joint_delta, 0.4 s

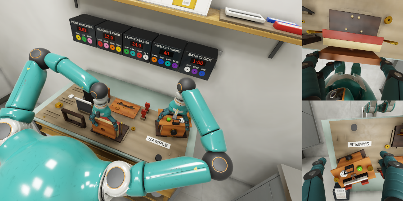R joints 138 98 -83 107 116 -107 -48, 427 -346 226, 0 0 -100, 0 100 0, 126, tips 0 -75 146, 12 74 147, -12 74 147. L joints 147 47 -87 120 -60 77 13, 332 -6 138, 0 0 -100, 7 -100 0, 113, tips 0 72 145, 12 -82 142, -12 -34 146. Torso joints 379. Base. Camera -101 -327 823, 72 15 -68, 32 -94 13

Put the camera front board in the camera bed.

L490496495486490501488485t500483504i500531510m500500500
